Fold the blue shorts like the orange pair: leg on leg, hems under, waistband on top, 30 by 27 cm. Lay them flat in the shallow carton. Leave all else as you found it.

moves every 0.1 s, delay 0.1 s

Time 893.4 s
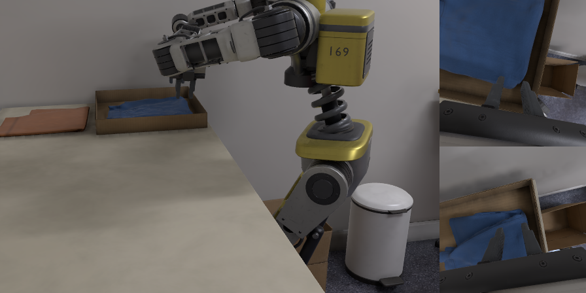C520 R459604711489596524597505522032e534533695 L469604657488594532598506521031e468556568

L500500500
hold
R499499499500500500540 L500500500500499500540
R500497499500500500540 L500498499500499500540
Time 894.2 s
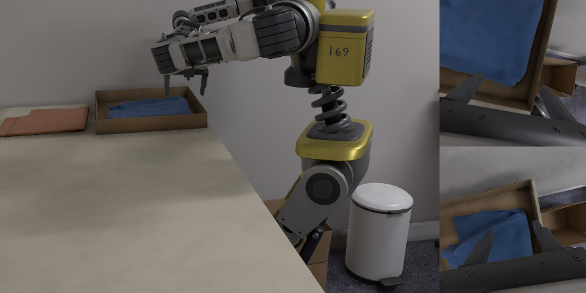C520 R459601711488596524597506522072e535532695 L469601656487594532597506522110e468555567

R507477495500500501500 L505478489
R510474493 L507474486498500501500
R513473491500500501500 L508473483
R515475489 L508475480498500501500
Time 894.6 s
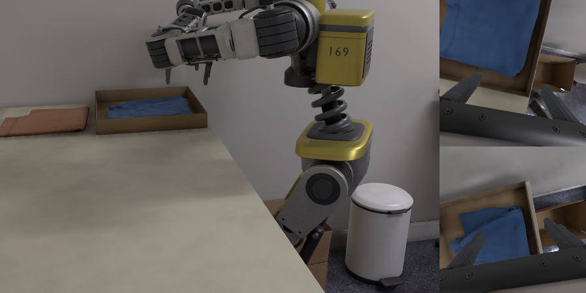C520 R463590708487596524597508522110e540528697 L472590651486594530597508522110e465551565

R516477489499500501500 L507478478497500501500
R518479487499500502500 L508480477497500501500e492487489
R521482484499500501500 L509481474497500500500
R524483482498500501500 L509482471497500500500
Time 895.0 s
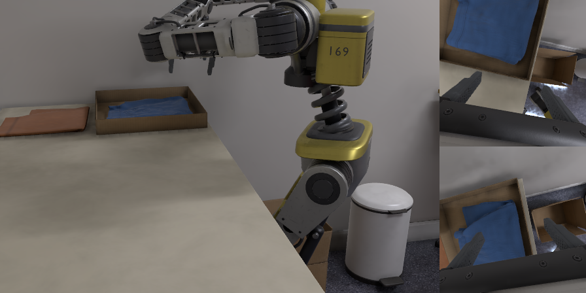C520 R469581703485596523597510522110e549524700 L475581642484595527597510522110e461546560

R527483480 L509484468497499501500
R530485478498500501500 L509485466497499501500e491490481
R532487476 L509486464496500500500e491480480
R531489476498500500500e523498501 L509489465496500500500e490472478
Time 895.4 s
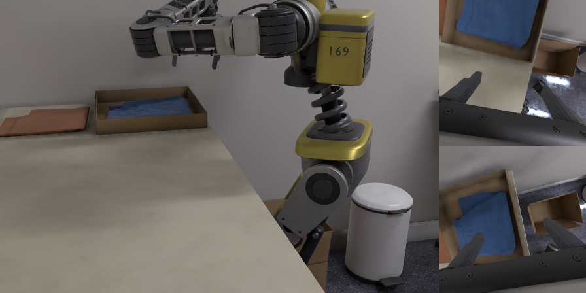C520 R481574694483596521597512522110e560523702 L479574628483596524597512522110e457542553

R528491478497500500500 L508492468497500500500e494476479
R524494482 L507494473497500500500
R519497486 L505496479e497490486
R513498491499500500500 L503498486498500500500e498487489
